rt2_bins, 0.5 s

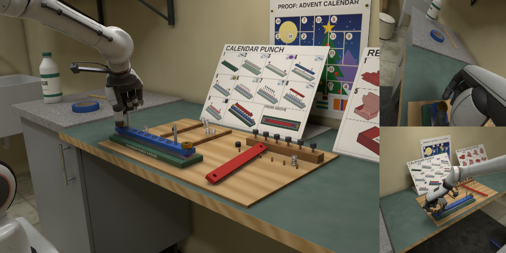R 529 244 918, 3 2 -100, 58 82 3, 14, tips 24 42 154, 24 91 157, 9 62 105, -14 58 92, -31 56 83. Base. Camera -57 -750 1229, 63 72 -28, 74 -67 -5

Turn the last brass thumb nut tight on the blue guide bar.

0 129 128 127 125 127 195 229 128 128 128 128 128 128 127 128 129 128 128 128 128 128 128 128 128 128
